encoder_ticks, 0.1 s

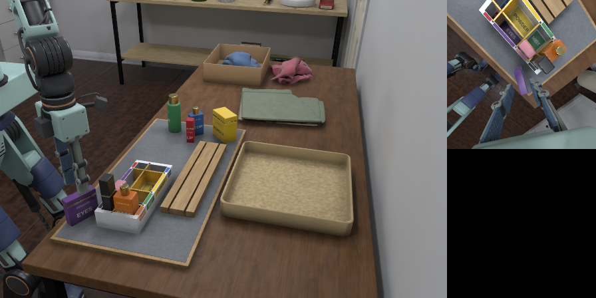R joints 19 31 -12 116 11 34 -98, 409 -212 901, 1 0 -100, 86 -50 1, 42. Torso joints 385. Camera 866 -873 1420, -16 85 -51, 98 20 2
2268,2396,1914,3373,2172,2429,929,42,385

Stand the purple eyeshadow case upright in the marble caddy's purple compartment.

2272,2407,1918,3373,2174,2419,926,42,385
